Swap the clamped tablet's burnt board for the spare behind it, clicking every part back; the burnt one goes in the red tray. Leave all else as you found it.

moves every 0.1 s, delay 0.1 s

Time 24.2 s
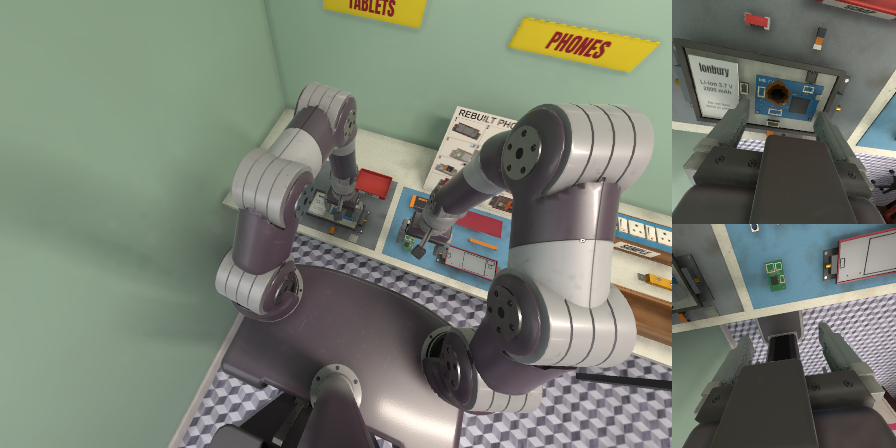C564 R555672319500600499593500464094e554549295 L503702360500600499593500463093e493578340

hold
L500502499
L500505499
L500505499
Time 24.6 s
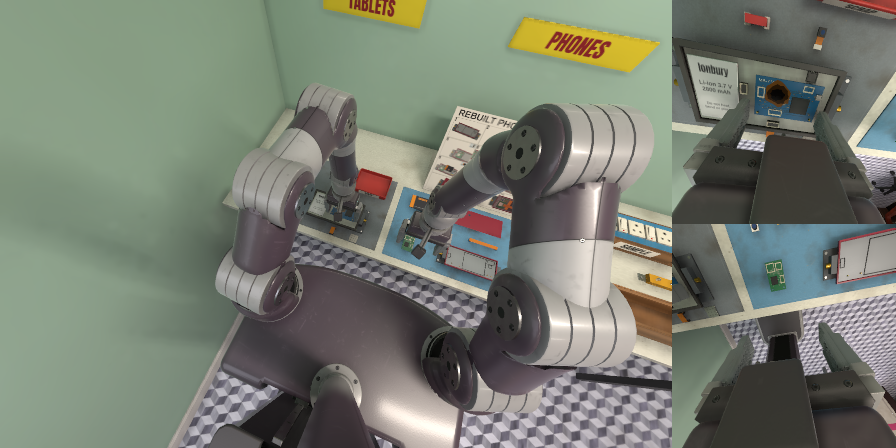C564 R555672319500600499593500464094e554549295 L503702360500600500593500463093e493578340

L500503500
hold
hold
hold
L500500498500500500460
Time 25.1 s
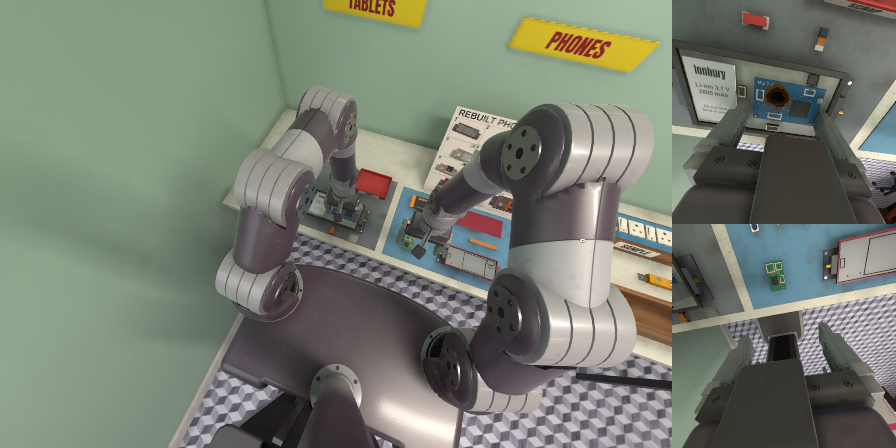C564 R555672319500600499593500464094e554549295 L503704360500600500593500463093e493580341

L501500498500500500460
L500500499500500500490
L500500499500500500490
L500500499500500500490
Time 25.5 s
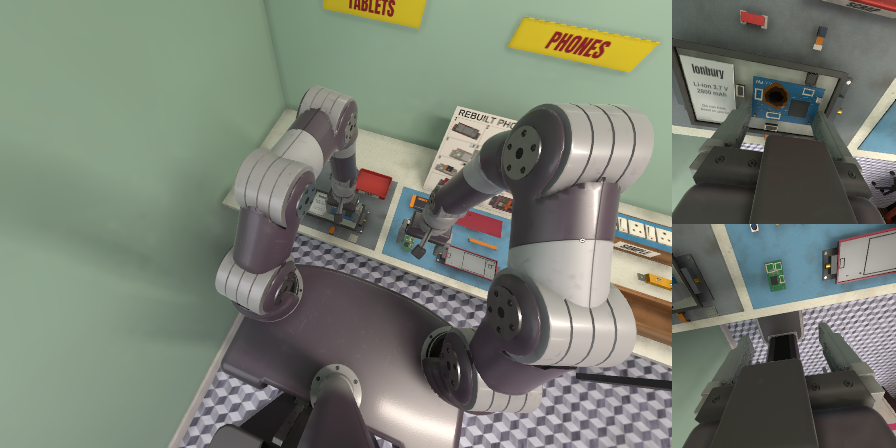C564 R555672319500600499593500464094e554549295 L503704360500600500593500463087e493580341

hold
hold
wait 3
L500493499
L501487500
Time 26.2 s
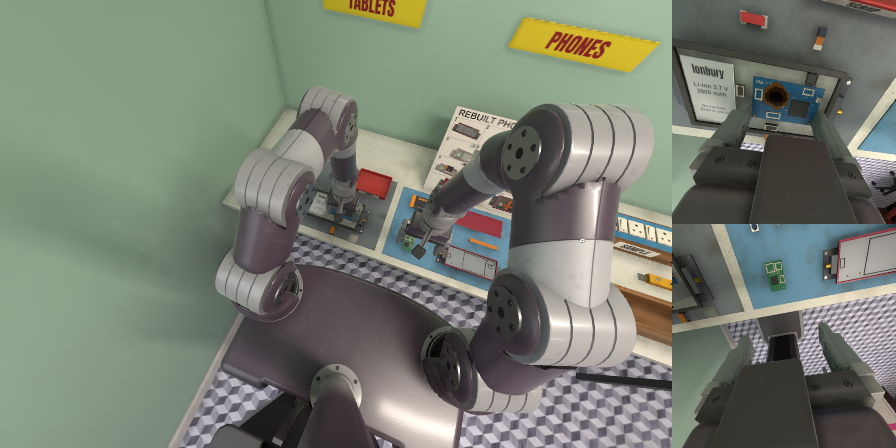C564 R555672319500600499593500464094e554549295 L503704360500600500593500463086e494580341

L506482506
L512482514
L521488524
L530495533
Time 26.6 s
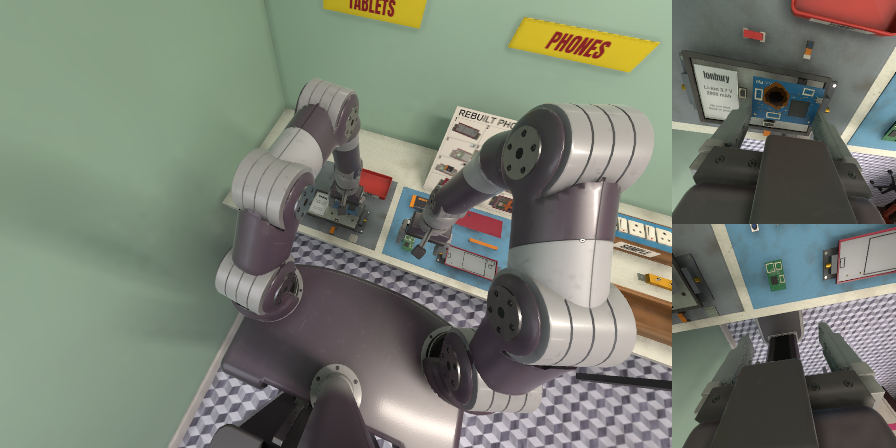C564 R555672319500600499593500464094e554549295 L507697364500600500593500463086e494576340

L535499539
L538499542501499500500
L535499539
L531499535
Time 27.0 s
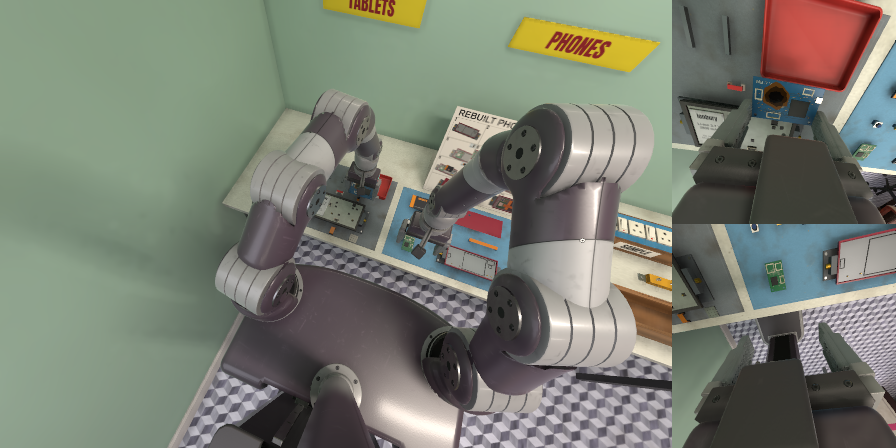C564 R555672319500600499593500464094e554549294 L521697380499600499593500464086e499583343

L525503527
L518508520
L510510511
L503510504
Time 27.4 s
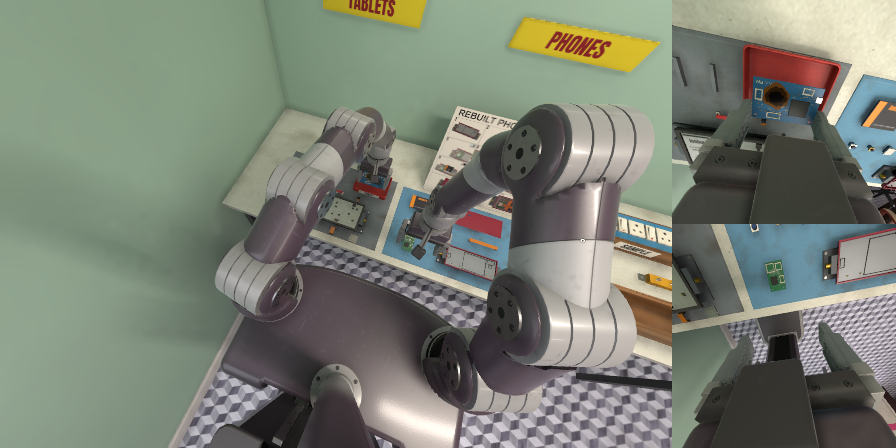C564 R554672319500600499593500464094e553549294 L531699391499600499593500464086e503595346

L500506500
hold
hold
L499503499
L499508500
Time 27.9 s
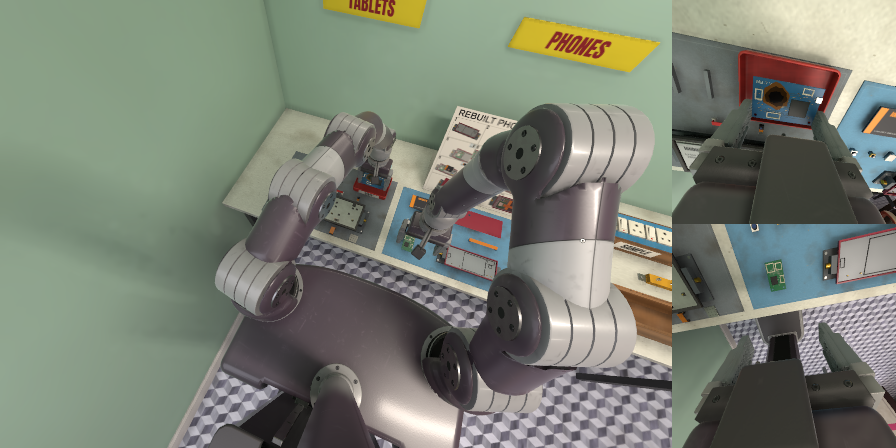C564 R554672319500600499593500464094e554549294 L531701391500600500593500464086e504598346

L499513500
L500515500
L499513500
L499508500
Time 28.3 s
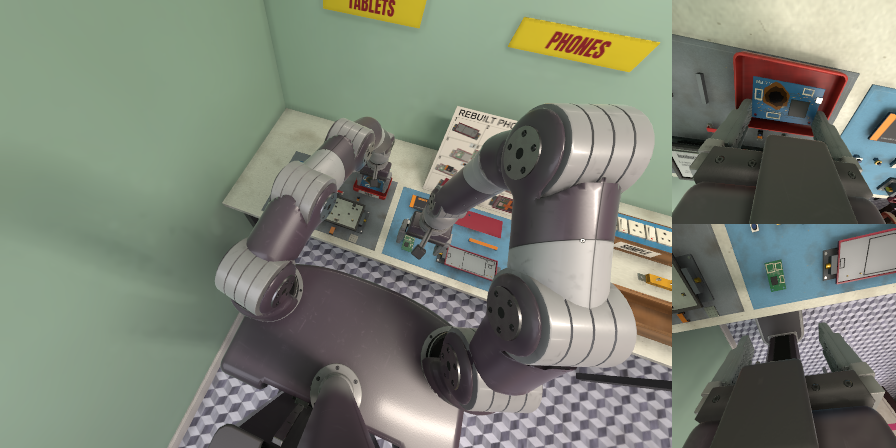C564 R554672319500600499593500464094e554549294 L531707392500600500593500464086e504603347

L500503500
hold
L500499499500501500500
hold
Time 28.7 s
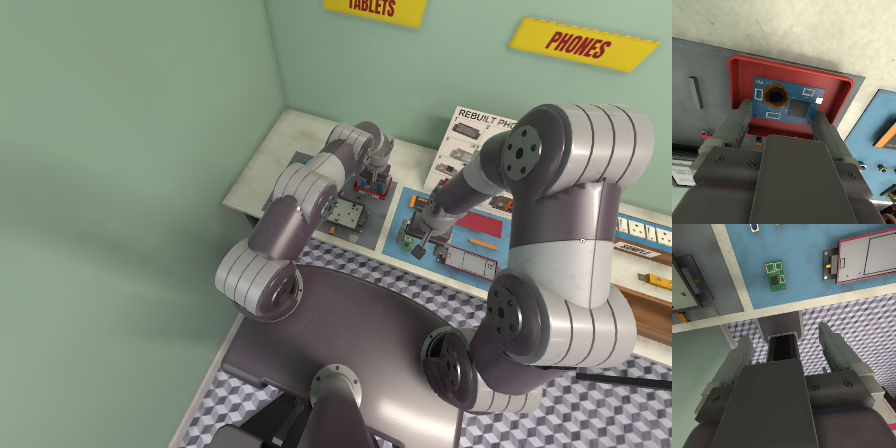C564 R554672319500600499593500464094e554549294 L531709392500600500593500464086e504606347

hold
L499499499500500500510
hold
hold
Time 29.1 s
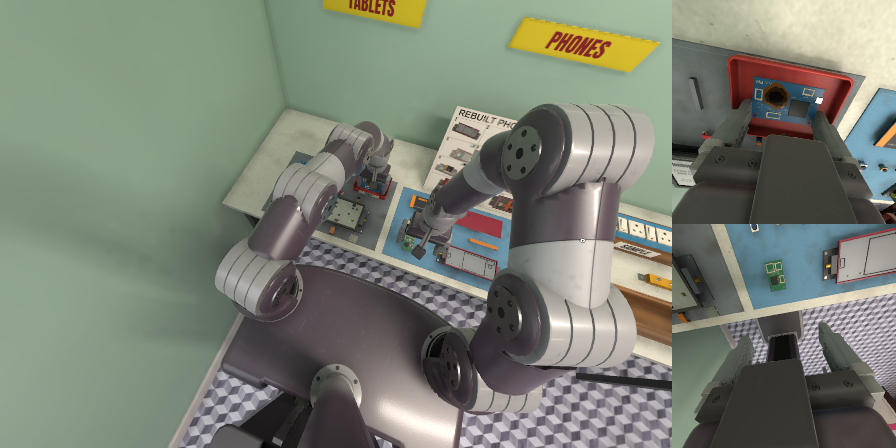C564 R554672319500600499593500464094e554549294 L531709392500600500593500463091e504606347

hold
L500497499
L500492499
L500484499
